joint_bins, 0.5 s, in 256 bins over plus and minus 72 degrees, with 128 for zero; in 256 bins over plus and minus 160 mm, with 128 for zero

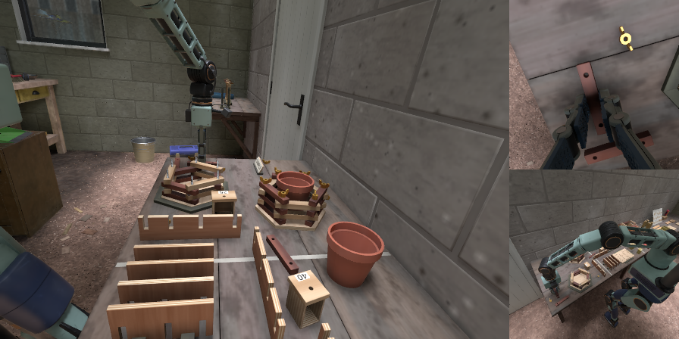R joints -65 77 -7 53 9 50 58, 341 570 25, 0 0 -100, -1 -100 0, 16. Torso joints 364. Base. Camera 379 -252 334, 16 91 -38, 99 -14 8

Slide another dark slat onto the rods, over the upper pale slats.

128 125 128 130 128 129 128 16 128 128 128 128
